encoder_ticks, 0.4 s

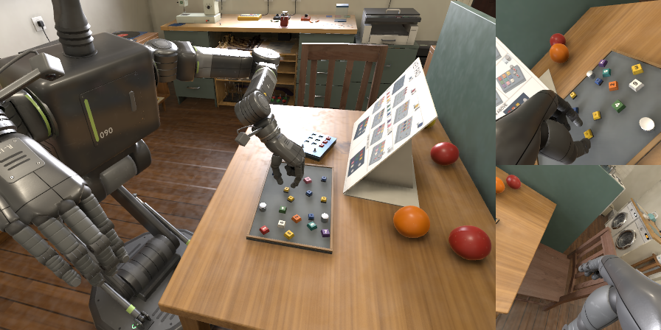R joints 104 73 -56 127 -96 98 -128, 410 -294 289, 0 0 -100, 100 0 0, 96, tips 15 -12 123, 21 106 124, 4 106 125, -13 107 122, -28 104 102. L joints 81 53 -84 125 40 -81 79, 477 187 43, 0 0 -100, -100 -8 0, 11, tips 15 -28 125, 15 -65 125, 6 -44 74, -10 -40 66, -21 -39 59. Torso joints 189. Camera 704 -387 560, -42 68 -60, 87 50 -4
3228,2874,1408,3495,961,3161,586,96,15,-12,123,21,106,124,4,106,125,-13,107,122,-28,104,102,2968,2654,1089,3473,2501,1125,2952,11,15,-28,125,15,-65,125,6,-44,74,-10,-40,66,-21,-39,59,189

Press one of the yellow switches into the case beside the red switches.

3228,2874,1408,3495,961,3161,586,96,15,-12,123,21,106,124,4,106,125,-13,107,122,-28,104,102,2963,2657,1087,3470,2495,1132,2950,11,15,-28,125,15,-65,126,6,-44,74,-10,-40,66,-21,-39,59,189
